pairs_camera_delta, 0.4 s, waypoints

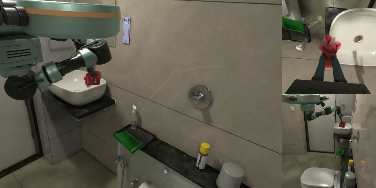R -292 -115 1135, 15 76 64, -77 -31 55, 18. Camera 1293, 7 -91 -42

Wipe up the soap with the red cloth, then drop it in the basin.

position x=-14 y=-2 z=+7 rotation rx=+0.4 ry=-0.2 rz=-0.2 grip=-9
